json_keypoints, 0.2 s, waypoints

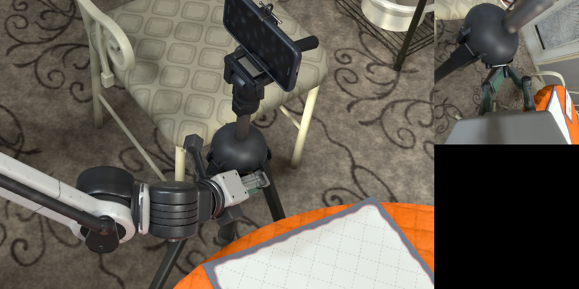R 828 276 776, 49 66 -57, 65 16 74, 14. Base. Camera 802 -435 1845, -4 59 -81, 99 15 6
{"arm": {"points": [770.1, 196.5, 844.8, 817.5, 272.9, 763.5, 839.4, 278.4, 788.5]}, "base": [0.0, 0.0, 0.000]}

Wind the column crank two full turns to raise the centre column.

{"arm": {"points": [754.3, 192.5, 835.7, 818.2, 272.7, 772.5, 828.5, 275.3, 789.5]}, "base": [-0.1, 0.1, 0.000]}
